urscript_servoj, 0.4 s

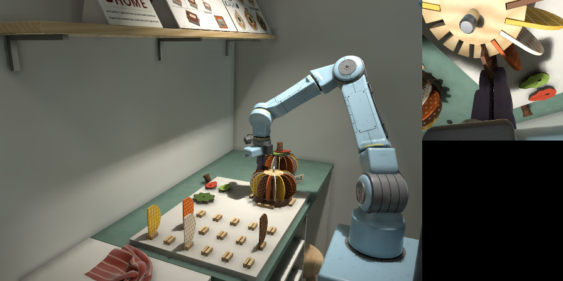R joints 64 37 63 113 -58 66 -158, 478 -150 130, -1 -1 -100, 37 93 -1, 2. Torso joints 453. Base. Camera 47 1084 581, 45 -86 -26, -89 -46 0
servoj([1.1226, 0.6394, 1.0993, 1.9698, -1.0150, 1.1557, -2.7583])
rq_move(249)
set_torso([0.453])
set_base([0.000, 0.000, 0.0000])

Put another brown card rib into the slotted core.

servoj([1.1171, 0.6472, 1.0895, 1.9836, -1.0221, 1.1352, -2.7386])
rq_move(255)
